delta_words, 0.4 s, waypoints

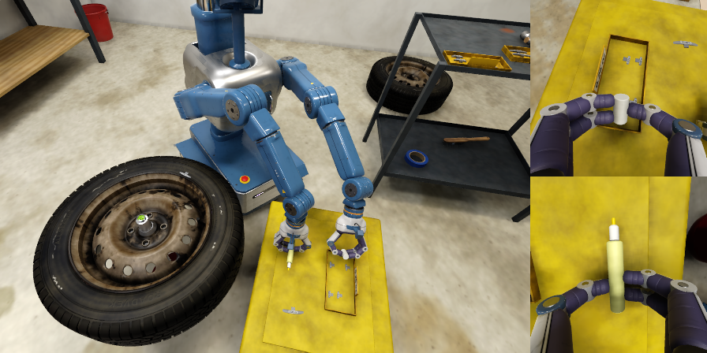R 114 876 400, -1 99 -16, -98 2 18, 13, tips 0 -18 131, 12 12 131, -12 12 129. L 287 835 360, -6 82 -57, -100 -3 6, 13, tips 0 18 130, 12 -12 130, -12 -12 130. Camera 1239, 2 77 64, 100 -3 0

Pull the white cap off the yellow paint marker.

R left 1 down 22 tipaway 0 close 13t500510495i500491495m500494497 L up 1 tipaway 0 close 12t500491495i500507497m500507496
